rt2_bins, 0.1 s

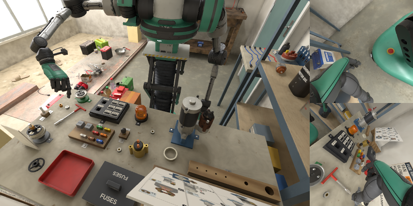R 446 -435 997, 34 -10 -94, 29 96 0, 49, tips 15 3 125, 15 91 126, 6 44 74, -10 40 66, -21 39 60. L 51 312 489, -48 2 -88, -88 1 48, 96, tips 15 12 123, 21 -106 124, 4 -106 125, -13 -107 122, -28 -104 102. Base. Camera 877 100 1447, -70 -13 -70, -20 98 1

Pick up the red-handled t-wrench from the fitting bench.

0 125 129 124 130 133 126 68 128 126 127 128 130 127 128 128 128 128 128 128 128 128 128 128 128 128 128 128 128 0 128 128 128 128 128 128 128 128 128 128 128 128 128 128 128 128 128 128
